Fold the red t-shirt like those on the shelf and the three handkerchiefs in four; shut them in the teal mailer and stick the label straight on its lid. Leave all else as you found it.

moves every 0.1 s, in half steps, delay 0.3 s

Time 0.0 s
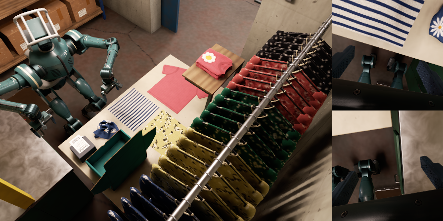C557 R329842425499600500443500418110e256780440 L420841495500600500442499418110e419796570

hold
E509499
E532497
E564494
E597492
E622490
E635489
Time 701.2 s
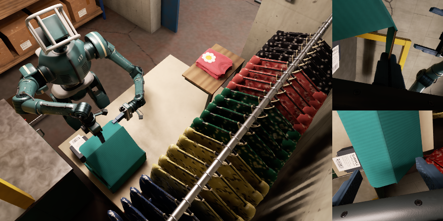C557 R424785388508600494574490433095e347739406 L437808420436500423495400504002e461826534

L500502500491500492500
L501506499485500484500
L501508499482500481500
L501508499482498481500
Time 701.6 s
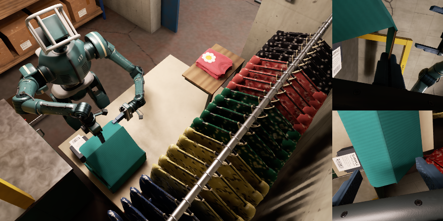C557 R424785388508600494574490433095e347739406 L437808420436500423492400506002e461827534

L503508497482498481500
R500500500 L503508497482500481500
L503508497484500482500
L503508497484500482500
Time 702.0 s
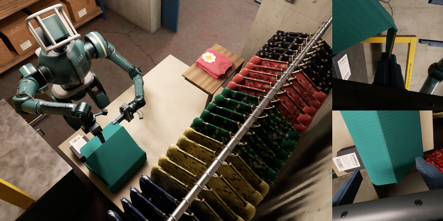C557 R424785388508600494574490433095e347739406 L438810420436500423479404517002e459829534

L503508497482500481500
L503508497482500481500
L503508497484498482500
L503508497484498482500
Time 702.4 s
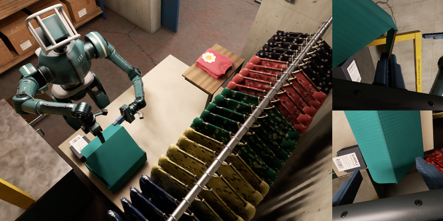C557 R424785388508600494574490433095e347739406 L438812419436500423466410528002e457830533

L504508496484500482500
L507506495484500482500
L506506497484500482500
L504506496482500481500
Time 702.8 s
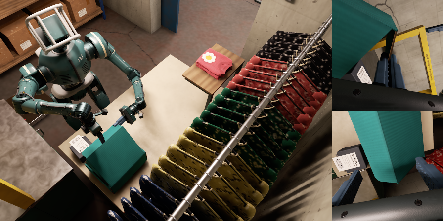C557 R424785388508600494574490433095e347739406 L439814418436500423455419537002e456831532

L504506496482500481500
L505506494485500484500
L503504497491500489500
L500500500
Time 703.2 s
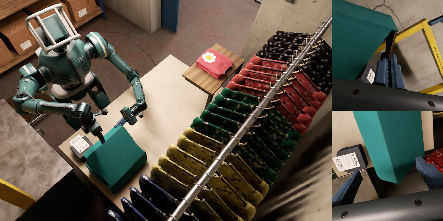C557 R424785388508600494574490433095e347739406 L440816418436500423445431546002e454832530

hold
hold
R503510497500498500496 L501500499
R506520497 L506500497
R507524498501498501500 L507502495
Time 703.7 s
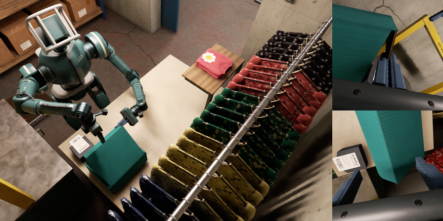C557 R424785388508600494574490433095e347739406 L441816417436500423442435548002e454832530

R508522500500496503496 L506502497
R508522500 L504502498
R507522498500498500500 L506502497497500500500
R507522495 L506502497
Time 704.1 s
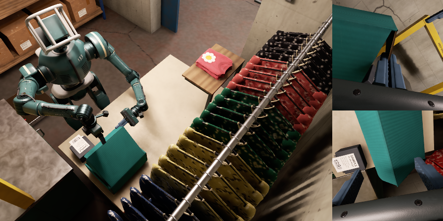C557 R425789387507600494575491434087e349741406 L442816416436500423442435548002e454832529

R508522497 L504500496
R510522498 L504500496497500497500
R510522498 L504500496
R508522497 L504500496
